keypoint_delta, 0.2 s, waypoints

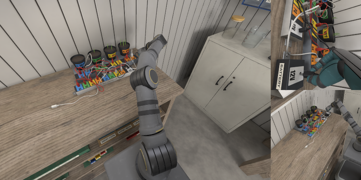R 54 484 734, 15 88 46, -94 -2 33, 3, tips 12 27 105, 14 47 106, 5 38 53. Base. Head -30 49. Camera 570, 0 75 66, 100 0 0

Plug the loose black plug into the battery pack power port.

R499507509493502497502502494t502510498i501489496m500500500 B500500500
